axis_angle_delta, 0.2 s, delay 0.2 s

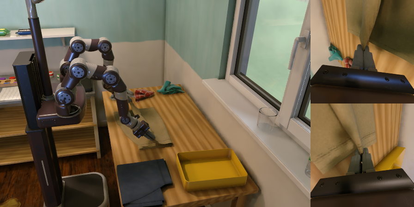R 523 -217 66, 70 -5 -71, 71 -3 71, 9. L 454 219 97, 70 5 -71, -71 7 -70, 5. Base. Camera 213 -1562 1074, 21 85 -49, 97 -23 1

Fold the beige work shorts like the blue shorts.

right position: -2.0 -0.1 -2.0; gripper: 0.5
left position: -3.9 0.0 -3.7; rotation: 0.64 -0.25 0.73 0.7; gripper: 0.0
base: 0.0 0.0 0.0
